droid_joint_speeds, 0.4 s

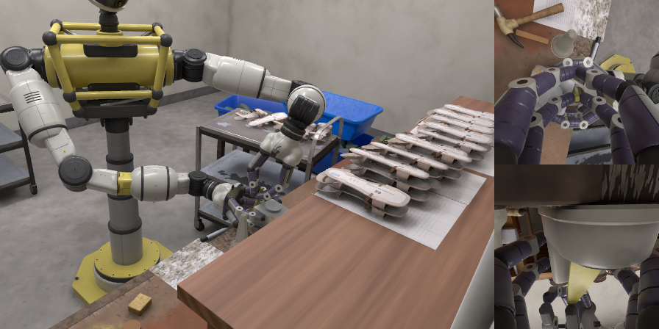R joints 45 -18 -91 67 -45 -46 4, 659 518 85, 76 65 -5, -65 76 0, 107, tips 29 -67 234, 29 66 234, -29 65 235, -29 -67 235. L joints 66 65 -58 99 -78 90 -103, 664 475 199, -1 -39 -92, -70 -66 28, 0, tips 29 9 234, 29 -14 234, -29 -14 235, -29 16 235. Torso joints 607. Camera 1826 -15 952, -83 31 -46, 31 95 7

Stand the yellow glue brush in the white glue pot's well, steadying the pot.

[0.00, 0.00, 0.00, 0.00, 0.00, 0.00, 0.00, 0.54, 0.000, 0.000, 0.000, 0.000, 0.000, 0.000, 0.000, 0.000, 0.000, 0.000, 0.000, 0.000, 0.00, -0.06, -0.03, -0.04, -0.02, 0.05, 0.00, 1.00, 0.000, 0.000, 0.000, 0.000, 0.000, 0.000, 0.000, 0.000, 0.000, 0.000, 0.000, 0.000, 0.000]
